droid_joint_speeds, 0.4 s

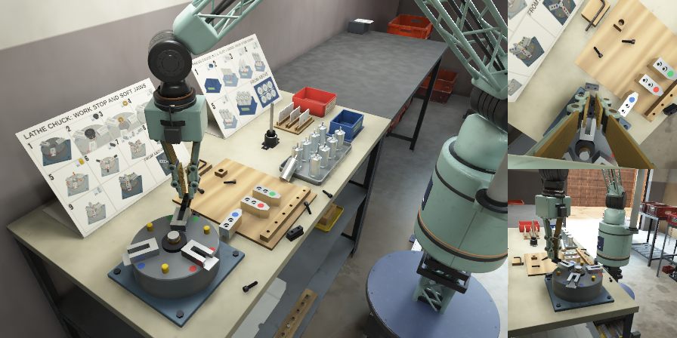R joints -46 44 86 0 50 106, 637 628 121, 0 0 -100, -86 -51 0, 12. Torso joints 77. Base. Camera 94 1133 701, 45 -67 -58, -83 -56 1

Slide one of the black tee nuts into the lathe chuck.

[-0.02, 0.01, -0.01, 0.00, 0.00, 0.02, 1.00, 0.000, 0.000, 0.000, 0.000]
